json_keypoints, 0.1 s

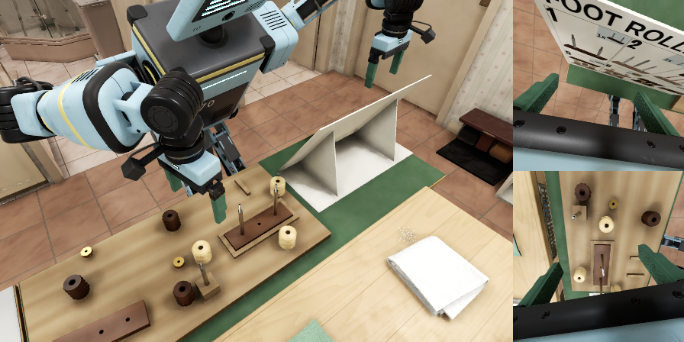R 532 -310 254, -1 0 -100, -98 -18 0, 110. L 483 343 252, 0 0 -100, 0 -100 0, 110. Base. Camera 900 -457 702, -56 44 -71, 64 77 -2
{"right": {"points": [532.2, -310.2, 373.9, 595.5, -297.7, 253.7, 467.7, -321.5, 254.2]}, "left": {"points": [482.7, 343.0, 372.0, 482.6, 277.9, 252.0, 482.7, 407.9, 251.9]}, "base": [0.0, 0.0, 0.000]}

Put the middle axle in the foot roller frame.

{"right": {"points": [539.7, -332.8, 363.9, 603.4, -330.4, 243.2, 473.5, -335.1, 244.6]}, "left": {"points": [482.7, 342.9, 372.0, 482.7, 277.8, 252.0, 482.7, 407.8, 251.9]}, "base": [-0.1, -0.2, 0.000]}
